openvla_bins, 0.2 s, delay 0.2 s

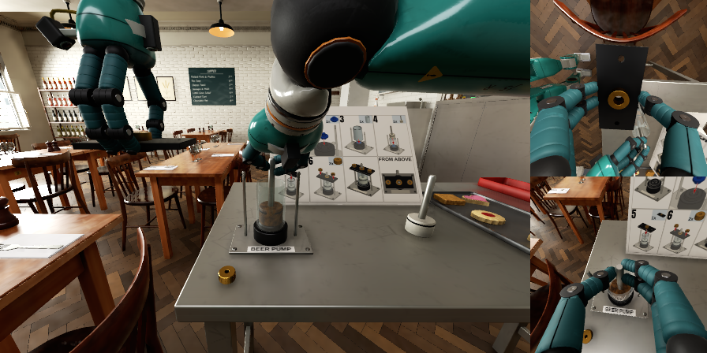R 12 -21 341, -12 31 94, 99 -4 14, 5, tips 0 -11 146, 12 12 147, -12 11 146. L -165 -52 255, 0 96 29, 0 -29 96, 53, tips 0 35 145, 12 -34 146, -12 -34 146. Base. Head 0 17. Camera 234, 0 -96 -30

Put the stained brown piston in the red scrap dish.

128 116 124 128 128 128 0 128 129 127 128 127 127 128 127 128 128 128 128 128 128 128 77 128 128 128 128 128 128 128 128 128 128 128 128 128 128
